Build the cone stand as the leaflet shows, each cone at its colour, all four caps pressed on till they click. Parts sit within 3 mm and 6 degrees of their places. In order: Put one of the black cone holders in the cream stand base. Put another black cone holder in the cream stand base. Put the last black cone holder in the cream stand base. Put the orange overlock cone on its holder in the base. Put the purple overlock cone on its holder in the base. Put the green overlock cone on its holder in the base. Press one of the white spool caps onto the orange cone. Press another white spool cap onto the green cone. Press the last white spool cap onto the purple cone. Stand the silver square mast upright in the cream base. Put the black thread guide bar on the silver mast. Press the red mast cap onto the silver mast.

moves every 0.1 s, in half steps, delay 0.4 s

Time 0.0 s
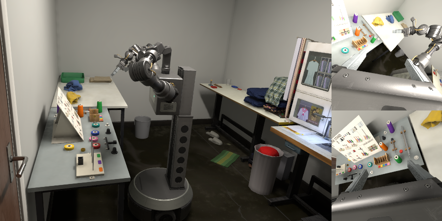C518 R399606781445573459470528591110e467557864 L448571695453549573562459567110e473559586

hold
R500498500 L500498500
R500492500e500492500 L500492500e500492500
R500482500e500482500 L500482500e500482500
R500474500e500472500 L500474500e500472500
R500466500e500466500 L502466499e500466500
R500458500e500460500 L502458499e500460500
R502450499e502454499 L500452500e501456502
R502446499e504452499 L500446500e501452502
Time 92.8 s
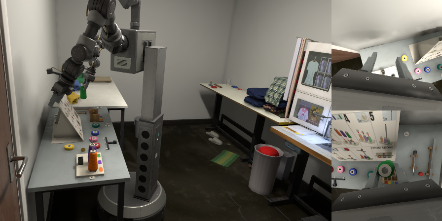C518 R356627717467592479446500584041e374541789 L373602549451587506513500599053e428484559

R500500500 B500500559
B500500564
R502498499 L503500500 B500500570
R502498499 B500500573
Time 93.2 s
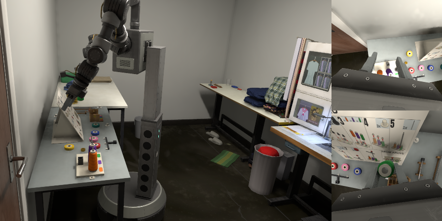C518 R355627703470592475436500576041e364541778 L394602538450587500500500600053e445484556

B500500576
B500500579
L501498502 B500500580
B500500583
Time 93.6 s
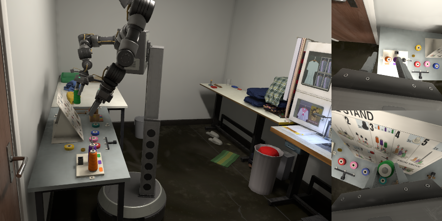C518 R356627681476592469421500562041e350541758 L428602528452587490480500598053e473484556

B500500583
B500500581
B500500579
B500500577
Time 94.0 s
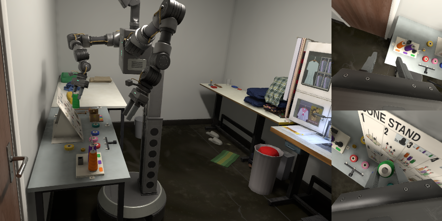C518 R363627656484592465409500541041e339541729 L470602525455587478457500590053e507484562

B500500574
B500500569
B500500564
B500500558
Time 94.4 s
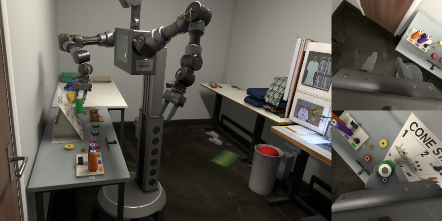C518 R377627633493592462402500517041e335541698 L512602532462587468436500577053e539484578

B500500553
L497500500 B500500547
B500500539
R498500501 B500500531
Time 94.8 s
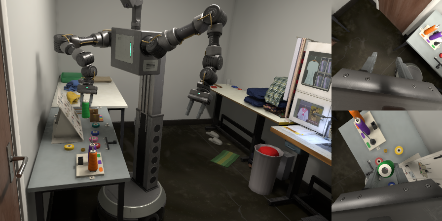C518 R392627617501592461400500497041e338541671 L546602546469587461421500562053e563484597

L497498500 B500500524
B500500516
R497500503 L496498498 B500500507
L497500500
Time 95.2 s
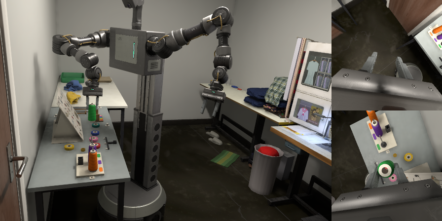C518 R404627608506592462401500483041e343541653 L565602559475587457414500551053e576484613

hold
hold
hold
hold
